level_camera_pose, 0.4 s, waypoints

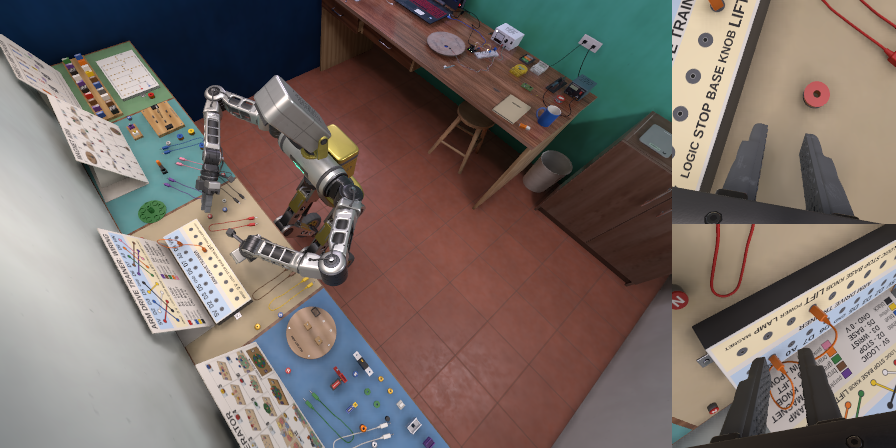R -442 1113 638, -16 67 -73, 66 -48 -58, 24. L -279 1148 465, -37 90 25, 72 11 68, 28. Base. Camera 1245, 7 88 47, 100 -8 0
R389778409484567427566452442024 L430787366463590525572511568028 B500500500

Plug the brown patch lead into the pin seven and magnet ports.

R395774411493564424517426435024 L445789361495594535599499517028
